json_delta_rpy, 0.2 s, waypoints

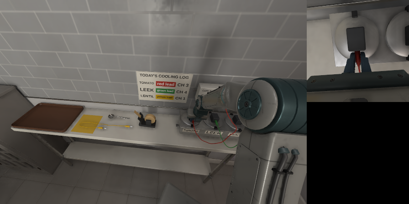R 548 223 954, 30 14 -94, 41 -91 0, 13. Camera -4 194 1537, 65 39 -66, 51 -86 0

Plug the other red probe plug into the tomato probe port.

{"arm": {"position": {"x": -1.9, "y": -1.1, "z": 0.0}, "rotation": {"roll": 0.1, "pitch": 0.3, "yaw": 0.3}, "grip": 0.24}}
